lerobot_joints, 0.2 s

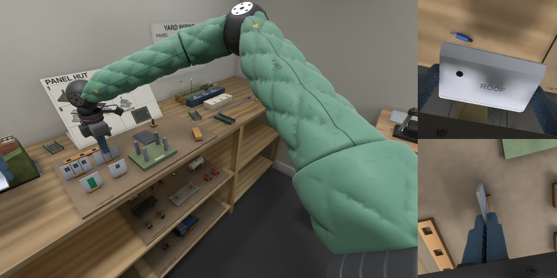R joints 114 19 -119 94 -68 68 137, 795 26 65, -1 0 -100, -95 -30 0, 2. L joints 100 60 -88 119 -71 99 -101, 628 274 160, -16 -5 -98, 31 -95 0, 105. Torso joints 505. Camera 140 -40 482, 72 -41 -56, -49 -87 1
{"right_j1.pos": 113.8, "right_j2.pos": 19.1, "right_j3.pos": -119.4, "right_j4.pos": 94.1, "right_j5.pos": -67.6, "right_j6.pos": 68.3, "right_j7.pos": 137.3, "right_grip.pos": 2, "left_j1.pos": 99.6, "left_j2.pos": 59.8, "left_j3.pos": -87.7, "left_j4.pos": 118.8, "left_j5.pos": -71.3, "left_j6.pos": 98.8, "left_j7.pos": -101.2, "left_grip.pos": 96, "t1.pos": 504.7}

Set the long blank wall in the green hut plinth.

{"right_j1.pos": 114.2, "right_j2.pos": 19.2, "right_j3.pos": -119.0, "right_j4.pos": 94.0, "right_j5.pos": -67.2, "right_j6.pos": 69.1, "right_j7.pos": 136.1, "right_grip.pos": 0, "left_j1.pos": 99.6, "left_j2.pos": 59.8, "left_j3.pos": -87.7, "left_j4.pos": 118.8, "left_j5.pos": -71.3, "left_j6.pos": 98.8, "left_j7.pos": -101.1, "left_grip.pos": 87, "t1.pos": 504.7}
